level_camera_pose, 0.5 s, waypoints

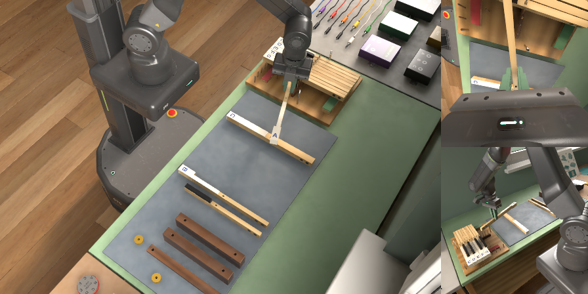R 205 1128 986, 0 100 2, 96 0 -28, 12. Base. Camera 1258, -1 83 56, 100 1 0
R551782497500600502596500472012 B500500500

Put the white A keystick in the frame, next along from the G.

R558782502503600501558500419000
